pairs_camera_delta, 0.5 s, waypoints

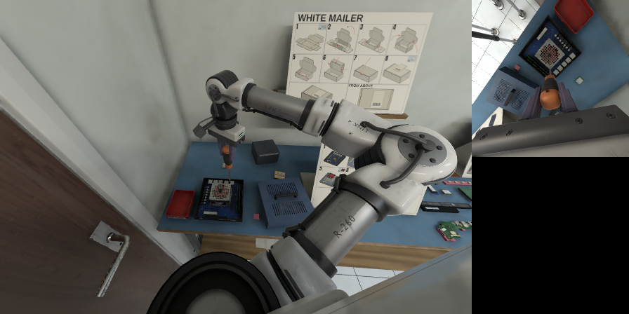R -29 -11 540, 1 71 71, -79 -42 44, 31. Base. Head -16 45. Camera 622, 0 -71 -71

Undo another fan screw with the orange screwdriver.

position x=+0 y=-2 z=+1 rotation rx=+0.8 ry=+47.0 rz=+47.4 grip=-10 | base forward=+0 left=+0 turn_left=+0.0 | head pan=+0.1 tilt=+0.0
